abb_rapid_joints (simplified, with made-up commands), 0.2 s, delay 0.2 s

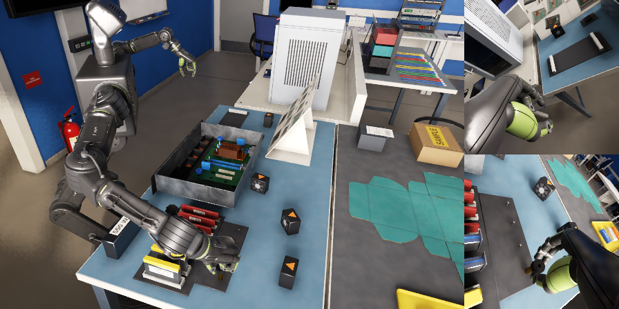R joints 112 98 -119 55 126 -64 -68, 319 -704 59, 1 0 -100, 96 27 1, 17, tips 16 31 124, 23 64 125, 7 62 125, -9 41 58, -21 40 53. L joints 118 104 -96 125 92 -74 8, 348 399 194, 0 0 -100, -96 26 0, 15, tips 15 -26 124, 15 -68 125, 6 -43 74, -10 -40 66, -21 -39 59. Torso joints 414. Base. Camera 225 -1188 745, 19 81 -56, 98 -21 3
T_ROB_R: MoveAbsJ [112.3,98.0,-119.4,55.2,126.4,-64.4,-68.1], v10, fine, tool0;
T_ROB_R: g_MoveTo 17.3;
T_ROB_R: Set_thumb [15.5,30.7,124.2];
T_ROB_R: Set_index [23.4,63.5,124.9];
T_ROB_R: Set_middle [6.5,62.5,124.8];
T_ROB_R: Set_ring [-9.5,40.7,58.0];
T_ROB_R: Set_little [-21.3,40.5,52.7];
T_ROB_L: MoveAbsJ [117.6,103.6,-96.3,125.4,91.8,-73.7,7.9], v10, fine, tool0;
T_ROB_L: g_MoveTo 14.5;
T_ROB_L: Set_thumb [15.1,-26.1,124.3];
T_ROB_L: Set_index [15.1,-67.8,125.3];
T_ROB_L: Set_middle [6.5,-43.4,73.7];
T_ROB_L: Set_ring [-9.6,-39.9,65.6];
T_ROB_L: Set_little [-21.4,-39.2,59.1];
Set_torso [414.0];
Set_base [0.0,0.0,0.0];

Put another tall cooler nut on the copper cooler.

T_ROB_R: MoveAbsJ [112.0,100.7,-111.4,65.3,119.8,-70.0,-64.9], v300, fine, tool0;
T_ROB_R: g_MoveTo 2.1;
T_ROB_R: Set_thumb [15.9,44.4,120.1];
T_ROB_R: Set_index [22.4,56.5,122.8];
T_ROB_R: Set_middle [5.5,55.5,121.9];
T_ROB_R: Set_ring [-10.0,41.5,56.7];
T_ROB_R: Set_little [-21.4,41.9,50.9];
T_ROB_L: g_MoveTo 14.3;
T_ROB_L: Set_thumb [15.2,-25.4,124.7];
T_ROB_L: Set_index [15.4,-67.3,125.0];
T_ROB_L: Set_middle [6.3,-43.0,73.1];
T_ROB_L: Set_ring [-9.6,-40.0,65.8];
T_ROB_L: Set_little [-20.9,-39.0,58.3];
